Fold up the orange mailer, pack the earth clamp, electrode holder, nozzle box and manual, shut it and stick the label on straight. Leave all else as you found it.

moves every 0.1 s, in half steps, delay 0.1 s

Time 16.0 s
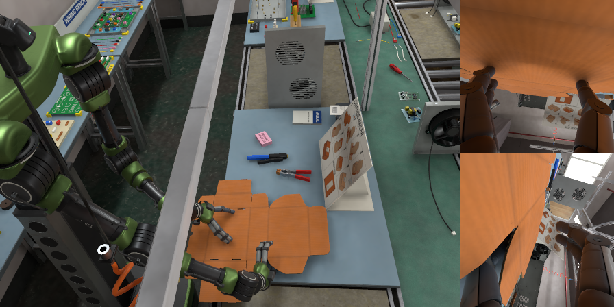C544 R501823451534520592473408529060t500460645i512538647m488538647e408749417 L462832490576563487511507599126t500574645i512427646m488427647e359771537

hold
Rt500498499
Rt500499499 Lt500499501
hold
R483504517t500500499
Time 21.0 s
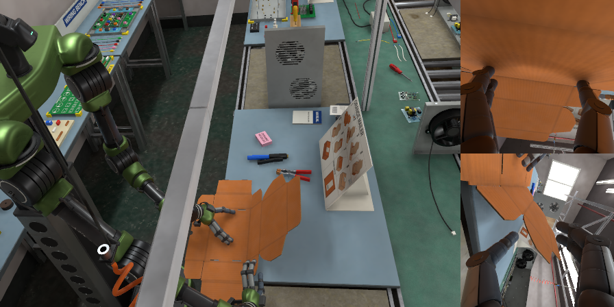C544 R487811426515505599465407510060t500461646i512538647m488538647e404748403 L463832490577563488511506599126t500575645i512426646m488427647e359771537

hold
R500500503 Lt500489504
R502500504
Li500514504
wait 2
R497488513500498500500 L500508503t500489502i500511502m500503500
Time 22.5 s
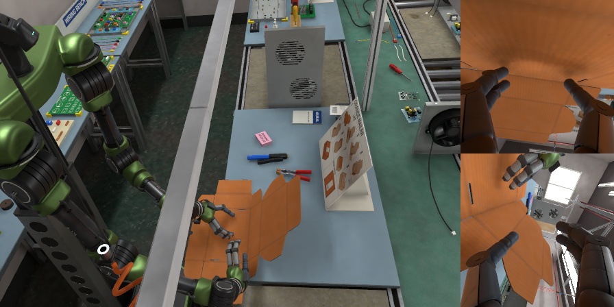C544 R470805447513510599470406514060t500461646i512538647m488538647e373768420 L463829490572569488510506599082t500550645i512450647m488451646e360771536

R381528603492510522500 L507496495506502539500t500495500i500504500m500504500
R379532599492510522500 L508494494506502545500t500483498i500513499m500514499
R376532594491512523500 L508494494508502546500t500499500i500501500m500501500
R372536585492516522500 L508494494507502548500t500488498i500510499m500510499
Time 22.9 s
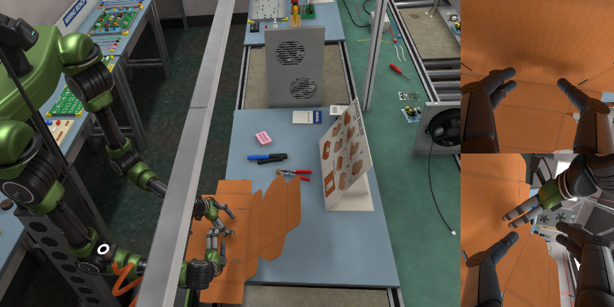C544 R451810464517517597483404520060t500461646i512538647m488538647e351771427 L464829490555583490510505599057t500536645i512461646m488462646e366771531

R367538573493520520500 L507494495507502548500t500505501i500499501m500498501
R361542549499526520500 L507494495507502548500m500499500
R359548524503532518500 L507494495508502546500t500506501i500497500
R373564494508540515500 L507494495506500542500
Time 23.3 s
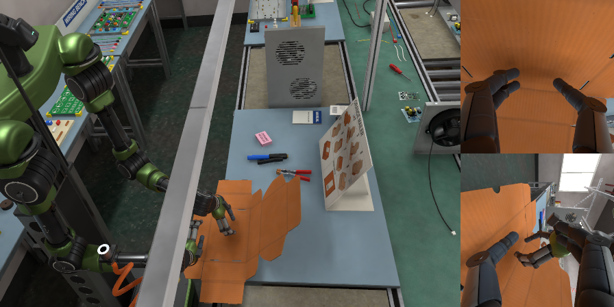C544 R430816475526523594497403524060t500461646i512538647m488538647e326769428 L465829489531595493510504599058t500538646i512463647m488463647e377768524

R398578471512548510500 L505496494506500536500m500499500
R451586453513556498500 L504496495504500529500
R498582443509562489500 L504500498505502522500
R534564445504556483500 L503510500
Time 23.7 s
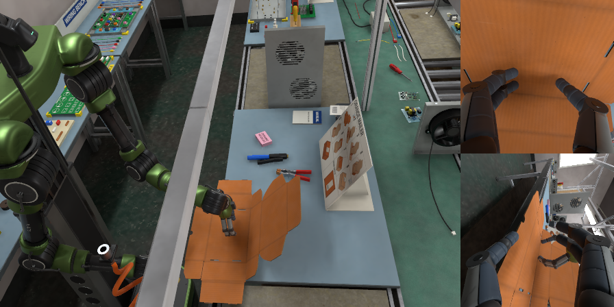C544 R416828470550518585507402517060t500461646i512538647m488538647e311764429 L465828488511599496510503599060t500539646i512462646m488462646e386765519

R543538453501546483500 L502524501502500507500
R526500470502528488500 L500532500
R505464485501512496500 L497534500
R498434499496502505500 L496524502
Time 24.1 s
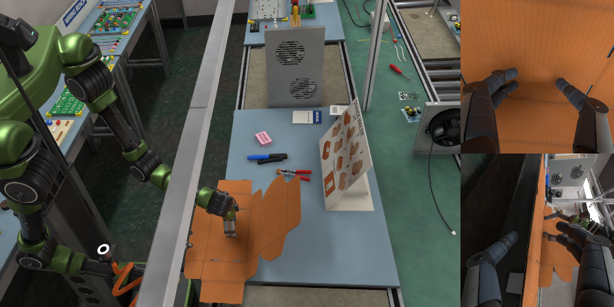C544 R422834463569512571503401514060t500461646i512538647m488538647e311764429 L466831488507600497510502599060t500539646i512462646m488462646e388764518

R507418504490498512500 L496518502
R527414505484498518500
R544418504480498520500 Li500500501
R562426501480498520500t500506500
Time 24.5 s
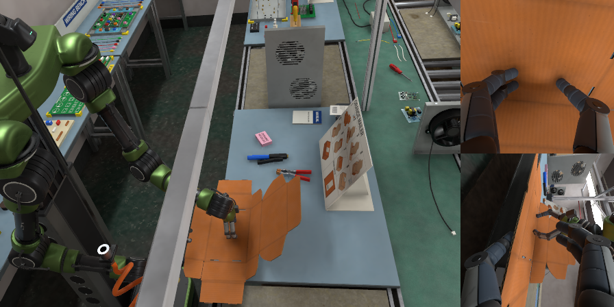C544 R423822463568521571510402520066t500455646i512538647m488538647e307762427 L466832488507600498509501600060t500539645i512462646m488462646e389764518

R577436500480498520500t500508500
R589454500480496520500t500509500
R596470498480496520500t500509499 Lt500499501
R601492499482494518500t500509499
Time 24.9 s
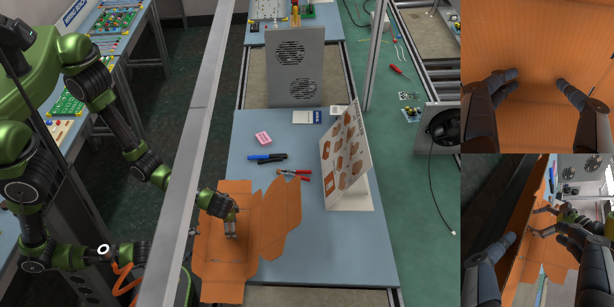C544 R434813463563537568521407530064t500457646i512538647m488538647e320767426 L466832488507600498509501600060t500539645i512462646m488462646e389764518

R598510499483494517500t500509499 Li500500501
R589528500486494514500
R575538498491494511500 Li500500502
R551532499 Lt500500501
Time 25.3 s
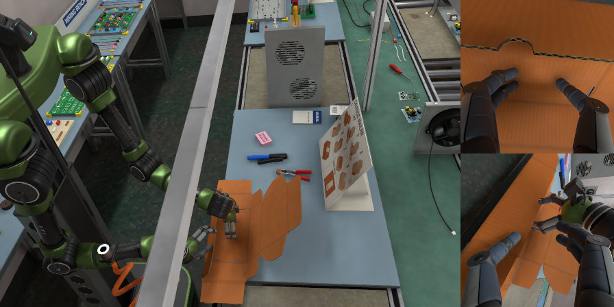C544 R447814463558547567528412538056t500465645i512538647m488538647e334770427 L466832488507600498509501600060t500539645i512462646m488462646e389764518

R527518499t500498501
R506500502500500497500t500493502 Lt500499501
R485484503502502494500t500490502 Li500500501
R456470505506504490500t500489502
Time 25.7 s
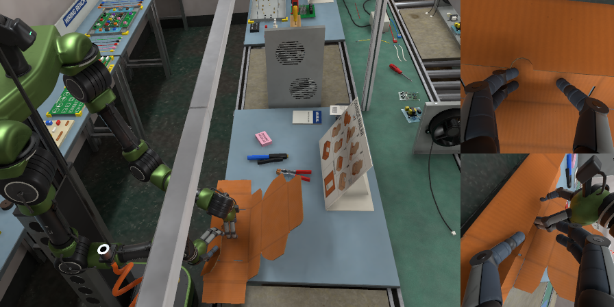C544 R451817462555551566531414540050t500471644i512538647m488538647e341771427 L466832487508600497510502600061t500540646i512462647m488462646e389764518

R428468504511504483500t500488502
R407478505515504479500t500490501
R398492505519504477500t500493501
R410508504518504479500t500496500
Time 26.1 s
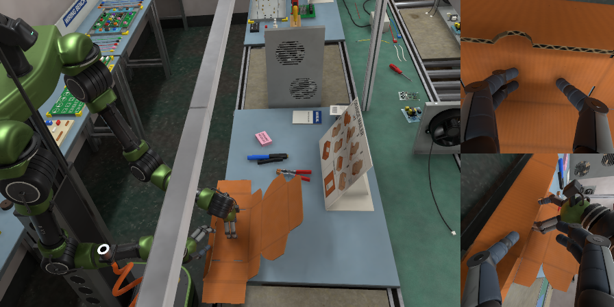C544 R443813463560544567525410536061t500460646i512538647m488538647e328769426 L466832488507600498510502600060t500540646i512462647m488462646e389764518

R426516503514504483500t500500499
R455514501509504489500t500503499 Lt500498500
R476508501505502494500t500504500
Rt500503500 Li500499500
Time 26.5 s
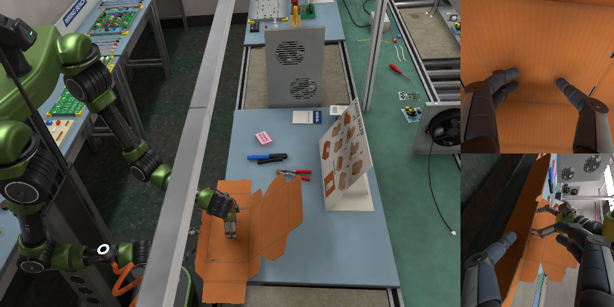C544 R430814463566531569517405527063t500458645i512538647m488538647e311764426 L466832487507600498510502600060t500540646i512462647m488462646e389764518

hold
hold
Lt500498501
R502504510497494503500
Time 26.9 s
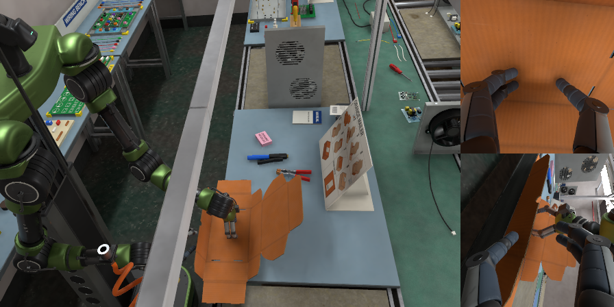C544 R429814463566530569516405526061t500460646i512538647m488538647e311764426 L466832488507600498510501600060t500539645i512461646m488462646e389764518

R505510525492486506500 Li500501500
R507516538488472508500
R507520541487456510500
R504522532485442511500 Li500501501
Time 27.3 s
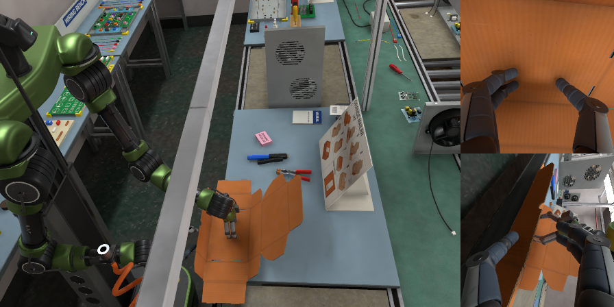C544 R429816468556536575515407533061t500460646i512538647m488538647e317766425 L466832488507600498510501600060t500539646i512461646m488462646e389764518

R499524517480434514500
R497522482481440516500
R500520435490456518500
R504514396503474515500
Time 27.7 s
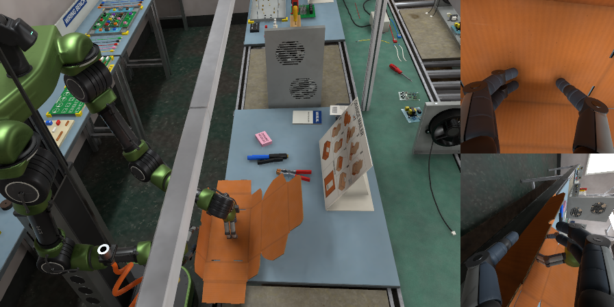C544 R429820468529546584510411545061t500460646i512538647m488538647e327769427 L466832488507600498510501600060t500539646i512462646m488462646e389764518

R506510376515488510500
R503506382519498503500
R501504401515504495500
R510498430509506492500
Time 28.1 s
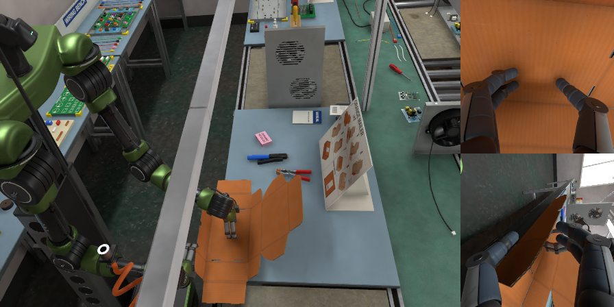C544 R429822450520541589511409539061t500460646i512538647m488538647e338771430 L466832488507600498510501600060t500539646i512462646m488462646e389764518

R530488455504502495500 Lt500498500i500501501
R555478479498496499500
R575470498496488502500
R582468518494484500500
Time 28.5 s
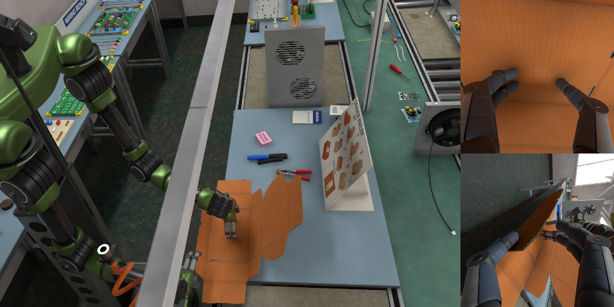C544 R436819442520538590509408537061t500460646i512538647m488538647e346771428 L466832488507600498510501600060t500539645i512462647m488462646e389764518

R581470538494480500500
R571476555493480499500t500501500
R558486571493480499500
R539496581494478500500 Li500501501
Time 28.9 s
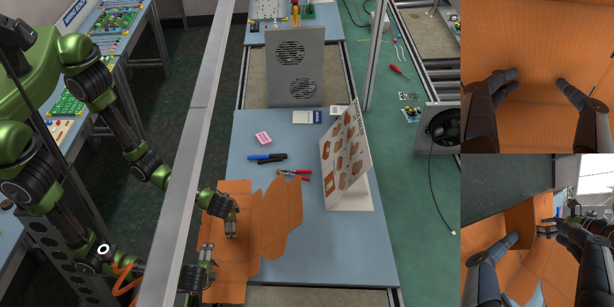C544 R447816448511541590505409541061t500460646i512538647m488538647e357771425 L466832487507600498509501600060t500540645i512462647m488462646e389764518

R521506589494476500500
R497516592494472500500t500501500
R475528591493470499500
R457532581494470498500t500501500
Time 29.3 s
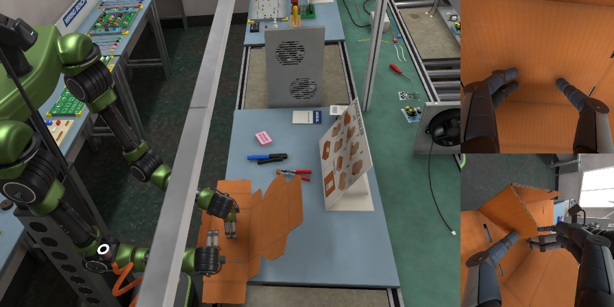C544 R449818464496545589498411545060t500461646i512538647m488538647e365770427 L466832488507600498509502600060t500539645i512462647m488462646e389764518

R447534565496472499500
R451528545497478500500 Lt500497501
Li500502501
R492504506500498500500
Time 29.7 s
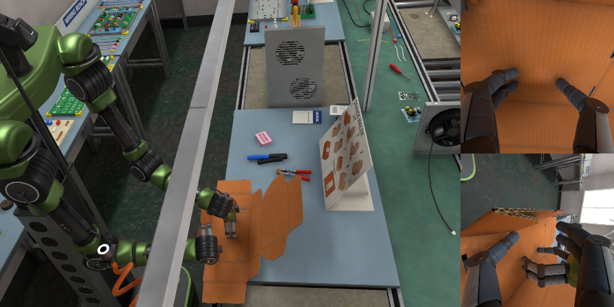C544 R442822472485547587492412546059t500462645i512538647m488538647e364770428 L466832488507600498509502600060t500539645i512462647m488462646e389764518

R513494490502506501500t500499500
R529484469504516501500
R538476443504522501500t500498500
R535474419504526501500
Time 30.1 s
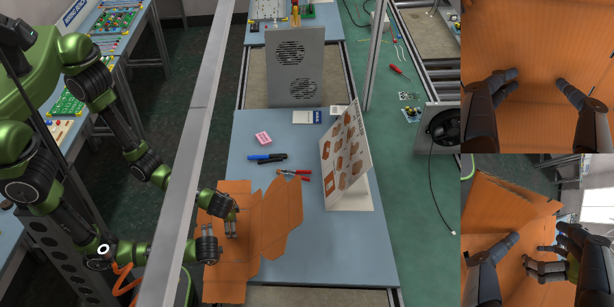C544 R445820469490546588495411545059t500462645i512538647m488538647e364770428 L466832488507600498509501600060t500539646i512462647m488462646e389764518

R526474401504528501500t500498500 Li500502500
R518478402506526500500t500499500
R511482413506524500500
R508488436503518500500 Lt500498500
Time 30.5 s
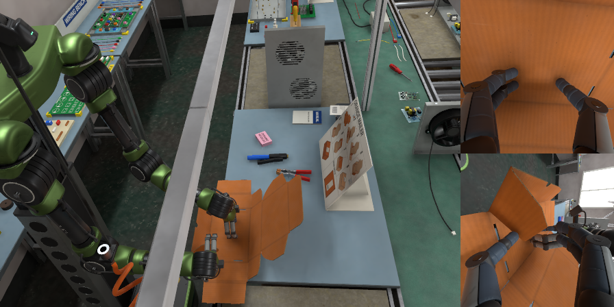C544 R449816453503543590501410543060t500461645i512538647m488538647e363770425 L466832488507600498509501600060t500539646i512462647m488462646e389764518

R503492463
hold
Lt500497500
R500500500
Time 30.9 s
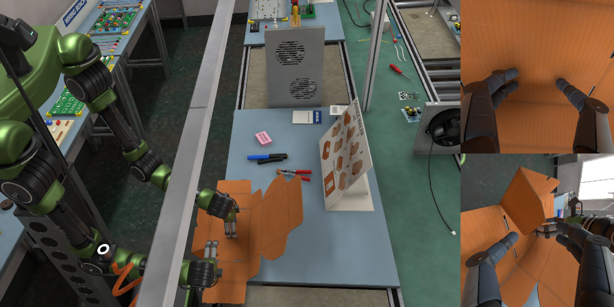C544 R450815448507542590503409542060t500461645i512538647m488538647e362770424 L466832488507600498509501600060t500539645i512462646m488462646e389764518

hold
R501500498
R507504480503494497500
R515508455506490492500 Li500503501
R531516421512484486500
